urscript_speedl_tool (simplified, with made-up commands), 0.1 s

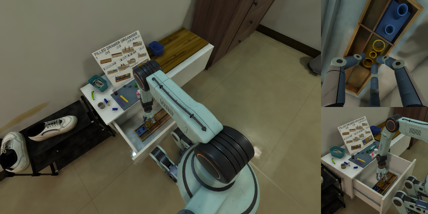R -90 979 393, 2 99 -13, -67 11 73, 23, tips 0 -31 146, 12 7 147, -11 7 147. Base. Camera 1051, 0 89 46, 100 0 0

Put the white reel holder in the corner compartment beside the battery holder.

speedl(in_tool([0.025, -0.048, -0.226, -0.07, 0.07, -0.49]), a=5)
rq_move(214)
set_thumb([0.000, 0.000, 0.000])
set_index([0.000, 0.000, 0.000])
set_middle([0.000, 0.000, 0.000])
set_base([0.000, 0.000, 0.00])
